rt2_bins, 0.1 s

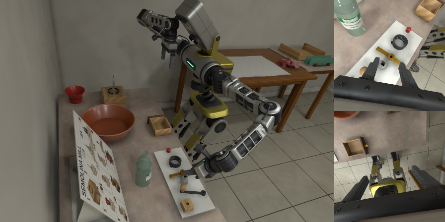R 220 -80 314, 0 0 -100, 0 -100 0, 110. L 316 504 88, 25 -58 -77, -92 -39 0, 50. Base. Camera 751 1068 856, -37 -73 -57, -92 37 12

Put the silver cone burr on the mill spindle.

0 128 128 128 128 128 128 0 130 128 128 132 129 114 139 128 128 128
